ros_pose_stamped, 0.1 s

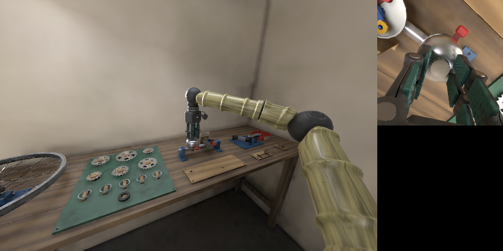R 801 -187 134, 0 0 -100, -55 83 0, 34. Base. Head -12 19. Camera 141 -20 437, 92 -20 -33, -21 -98 0
pose: {position: {x: 0.8007, y: -0.1868, z: 0.1341}, orientation: {x: -0.287, y: 0.958, z: 0.002, w: 0.000}}
gripper: {position: 0.0336}
base: {forward: 0.0000, left: 0.0000, turn_left: 0.000}
head: {pan: -0.211, tilt: 0.339}

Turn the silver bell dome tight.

pose: {position: {x: 0.8002, y: -0.1860, z: 0.1338}, orientation: {x: -0.329, y: 0.944, z: 0.002, w: 0.000}}
base: {forward: 0.0001, left: 0.0000, turn_left: 0.000}
head: {pan: -0.208, tilt: 0.339}
